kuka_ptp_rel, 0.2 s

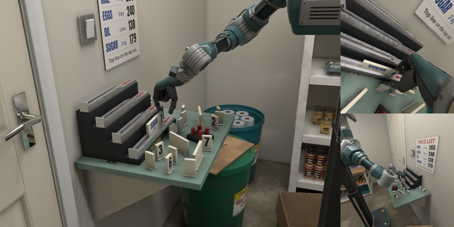R joints 43 39 -80 111 7 -83 95, 488 -88 908, 8 1 -100, 95 -30 8, 21, tips 15 22 124, 15 72 125, 7 44 72, -10 40 63, -22 40 57. Torso joints 843. Base. Camera 128 951 1331, 29 -88 -37, -95 -30 -4

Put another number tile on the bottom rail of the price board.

PTP_REL {A1 -5.11, A2 -4.85, A3 1.95, A4 4.46, A5 -4.91, A6 -15.17, A7 14.03}
GRIP(20.5)
SET_index({index_x -1.1, index_y -0.2, index_z 0.0})
SET_middle({middle_x 0.0, middle_y 0.9, middle_z 0.2})
SET_ring({ring_x 0.0, ring_y 0.0, ring_z 1.1})
